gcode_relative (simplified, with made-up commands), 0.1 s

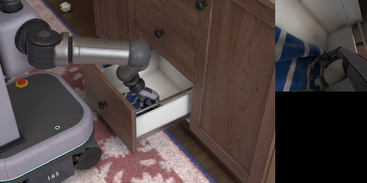R 454 -165 137, -13 -14 -98, 85 -53 -4, 24, tips 11 14 104, 14 64 106, 5 37 62, -9 33 55. Camera -325 -1224 1402, 42 62 -66, 82 -58 -2

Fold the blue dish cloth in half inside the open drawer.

G91 G1 X0.2 Y-1.0 Z-3.5 A0.0 B0.0 C0.0 S22.8
M100 (index) -0.7 -1.0 0.1
